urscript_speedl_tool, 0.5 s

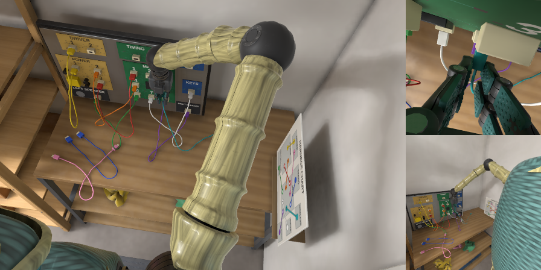R -85 982 767, 2 100 7, 99 -1 -13, 15. Camera 1954, 7 85 52, 100 -8 0

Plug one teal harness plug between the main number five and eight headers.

speedl(in_tool([0.015, 0.001, 0.003, 0.01, 0.02, 0.00]), a=5)
rq_move(254)
